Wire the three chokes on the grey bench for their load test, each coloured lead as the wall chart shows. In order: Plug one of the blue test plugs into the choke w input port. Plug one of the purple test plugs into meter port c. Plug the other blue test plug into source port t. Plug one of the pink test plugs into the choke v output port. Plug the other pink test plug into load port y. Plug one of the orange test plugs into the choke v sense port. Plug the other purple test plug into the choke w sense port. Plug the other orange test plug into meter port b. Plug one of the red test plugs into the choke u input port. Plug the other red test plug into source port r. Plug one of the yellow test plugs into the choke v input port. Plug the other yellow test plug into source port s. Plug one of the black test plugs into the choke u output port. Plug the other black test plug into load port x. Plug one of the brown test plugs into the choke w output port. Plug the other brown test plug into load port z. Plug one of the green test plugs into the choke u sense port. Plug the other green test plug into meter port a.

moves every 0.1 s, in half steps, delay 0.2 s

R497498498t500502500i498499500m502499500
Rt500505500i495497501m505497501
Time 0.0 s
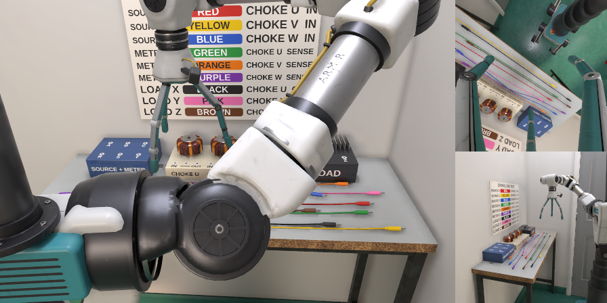C529 R473584411500600500400500495175t500404700i583548700m417548700e555510377

Rt500523506i479488506m521488506
Rt500524506i479488506m521488506
R499498497t500524505i479488505m521488505
Rt500523502i479488502m521488502
Rt500519501i479488502m521488502
Rt500515499i479488500m521488500
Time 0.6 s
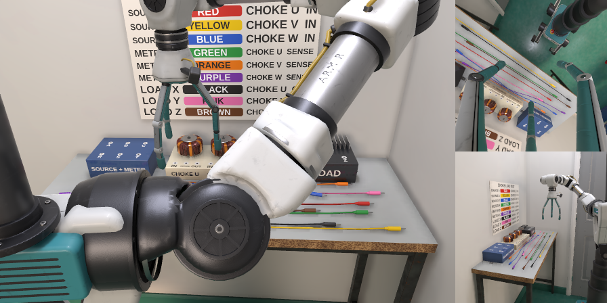C529 R473584411500600500400500495120t500434706i558533706m442533706e555510377

Rt500510498i479488499m521488499
Rt500509498i482490498m518490498
Rt500510497i486492497m514492497
Rt500509497i491495496m509495496
Rt500509497i494496497m506496497
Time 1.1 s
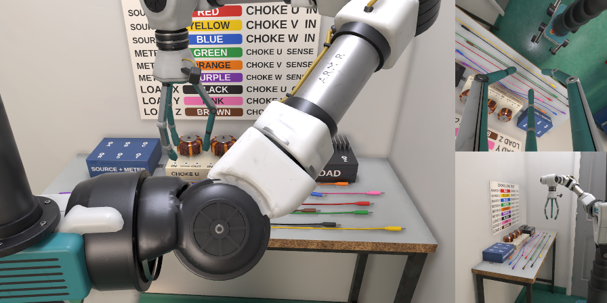C529 R473584411500600500400500495058t500456705i527516706m473516706e555510377

Rt500508497i494496496m506496496
hold
hold
hold
R496496495
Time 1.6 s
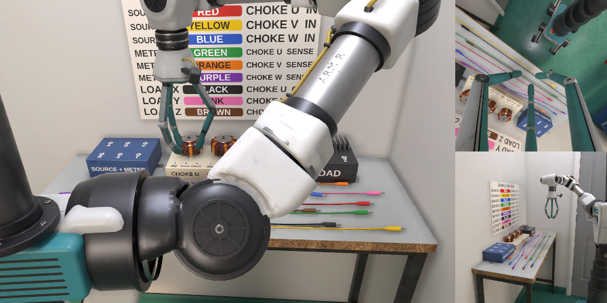C529 R473584411500600500400500495028t500471700i514508700m486508700e555510377

hold
R496496495
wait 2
B501501501
B506508504
B515519509
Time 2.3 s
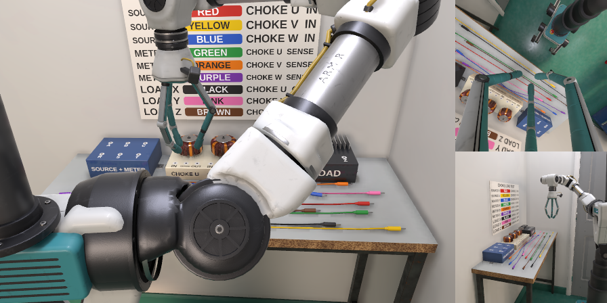C529 R473584411500600500400500495028t500471700i514508700m486508700e555510378

B525531514
B531539518
B534543520
B534542520
B530535517
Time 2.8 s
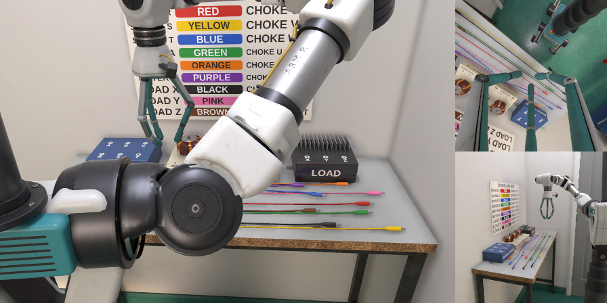C529 R453584423500600500400500491028t500471700i514508700m486508700e531508397

B522525513
B512513507
hold
hold
hold
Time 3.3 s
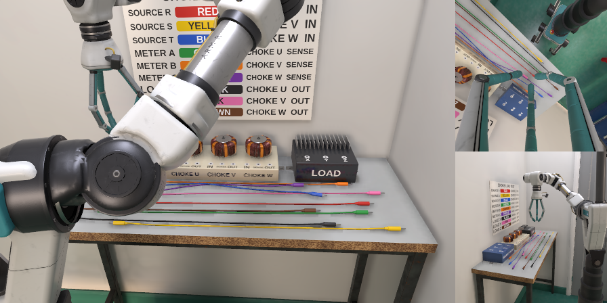C529 R431584434501600500401501486028t500471700i514508700m486508700e518510408

hold
hold
hold
hold
hold
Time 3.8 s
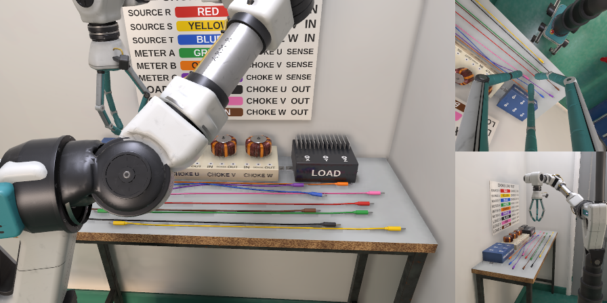C529 R434584434499600500401499486028t500471700i514508700m486508700e519510408

hold
hold
hold
R498492496e501484487
R498482496e495456469
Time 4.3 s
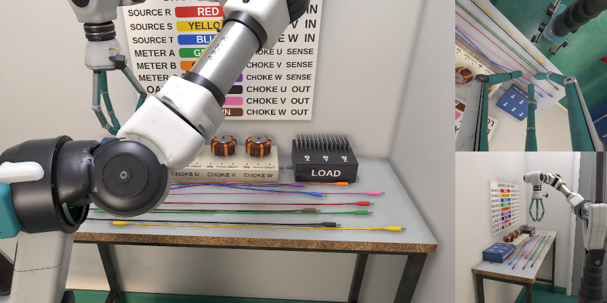C529 R433584434500600500401500486028t500471700i514508700m486508700e518510408

R496470495e491430457
R497458493e486416452
R498448496e486410452
R498440499e484408453
R498436499e484412456
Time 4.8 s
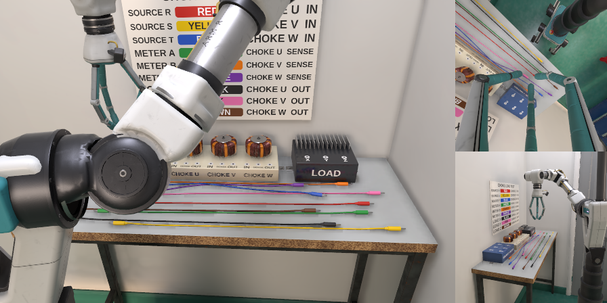C529 R433579434500600500401500486028t500471700i514508700m486508700e515495400

R498442499e486420464
R498446499e489428472
R498448499e491432476
R498450499e492434479
R498448496e492434479
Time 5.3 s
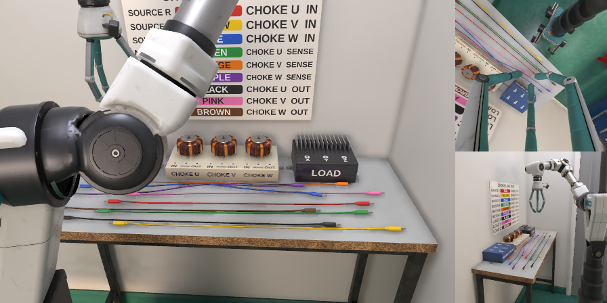C529 R433566434500600500401500486028t500471700i514508700m486508700e510476392

R498448496e492434479
R498448496e492436482
R497450498e494440487
R498450499e497444489
R498450499e501448494
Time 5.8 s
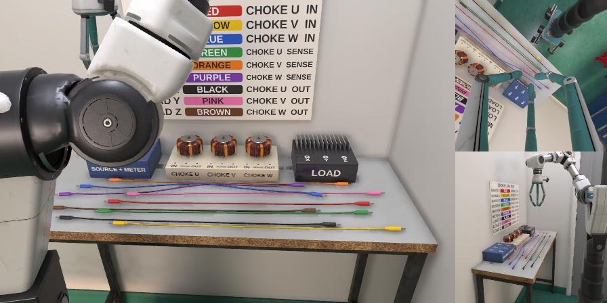C529 R433555434500600500401500486028t500471700i514508700m486508700e507461388

R497448498e504450498
R497448498e504452500
R497448498e504452500
R499448497e507454500
R499448497e507454500
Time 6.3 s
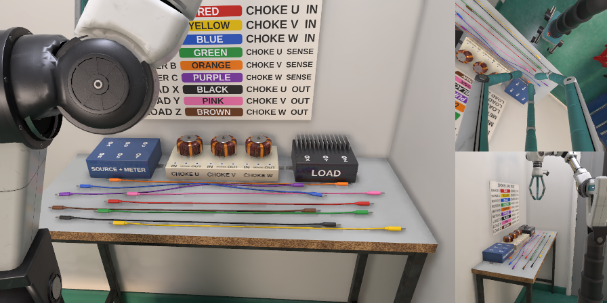C529 R433545434500600500401500486028t500471700i514508700m486508700e506452387

R498448496e507454500
R497450498e506454501
R497450498e506454501
R498450496e506454501
R498454496e508454502
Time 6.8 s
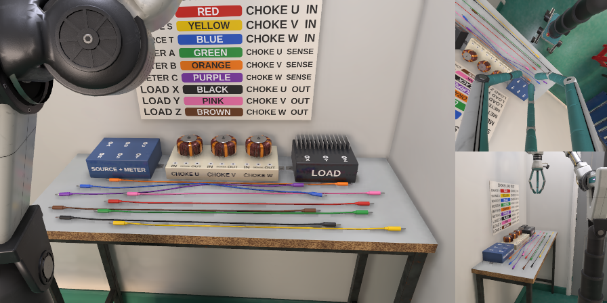C529 R433534434500600500401500486028t500471700i514508700m486508700e506440387

R498464496e507460504
R498476496e507474504
hold
hold
hold
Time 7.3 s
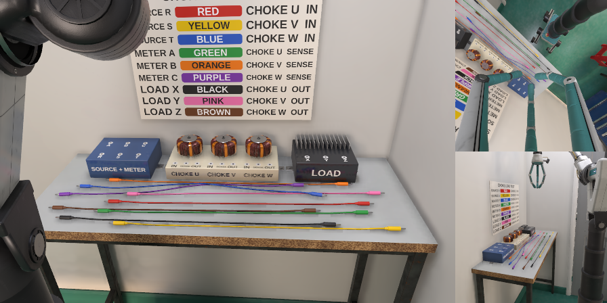C529 R433526434500600500401500486028t500471700i514508700m486508700e506431388

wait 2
R497496498501500503500
R497494498498500508500e517506491
R496494495496500514500e525508485
R496490495497500521500e534510478
R493486496497500528500e546514474
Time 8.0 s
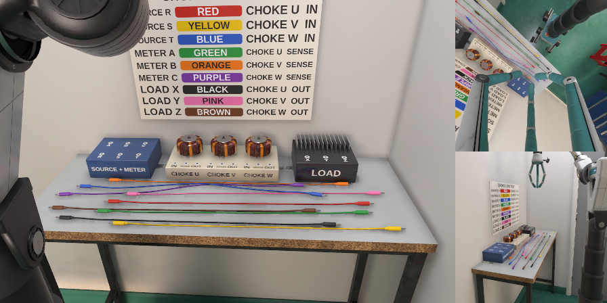C529 R433525434498600499401498486028t500471700i514508700m486508700e507431388

R491482499497502536500e554518467
R490478506498504543500e559524463
R488470512499506548500e567532458
R489462522502508555500e573538452
R493454531506510560500e578546451
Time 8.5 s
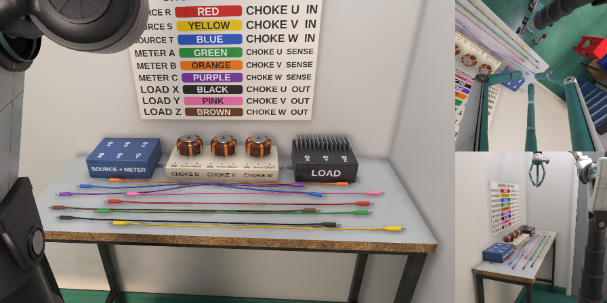C529 R430523434476597497404476487028t500471700i514508700m486508700e516433381

R500448542513514564500e583556447
R511442556517520566500e586566446
R525440568520526568500e586576446
R540444582520532568500e584588450
R560456591522538564500e581598453
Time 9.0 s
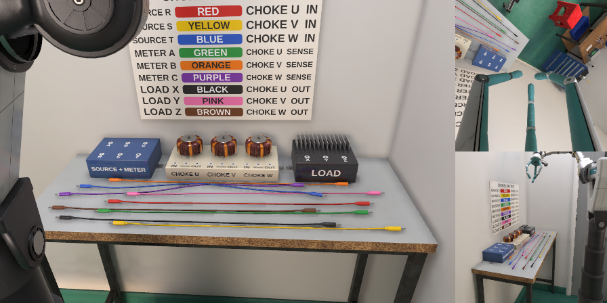C529 R427512443436577506423436492028t500471700i514508700m486508700e531442371

R576476599520544561500e578608458
R590504600515550553500e573618464
R596542597508554545500e566628472
R592582587498554534500e555630482
R578624572487550525500e546634493
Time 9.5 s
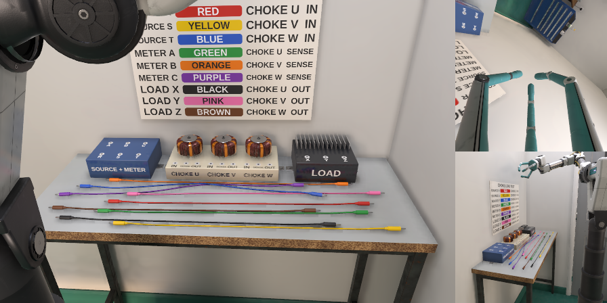C529 R440501465414536537460408497028t500471700i514508700m486508700e548462361

R550664553475544518500e535638507
R515676537466538510500
R493656524462532498500e513618529
R497618517462528482500e505580526
R525592508467524466500e500540516
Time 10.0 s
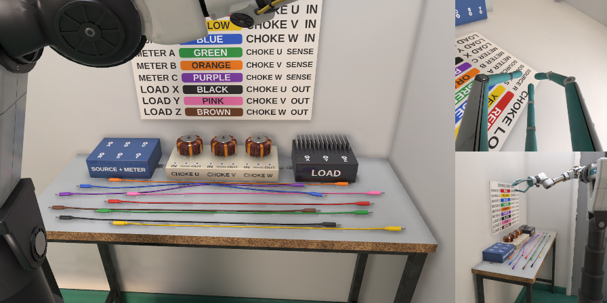C529 R457532483428527564482404521028t500471700i514508700m486508700e558498363

R559584495468520453500e500510504
R583582482469516447500e500496496
R594576467467510443500e502492492
R594570451466504445500e502494492
R588558438463498448500
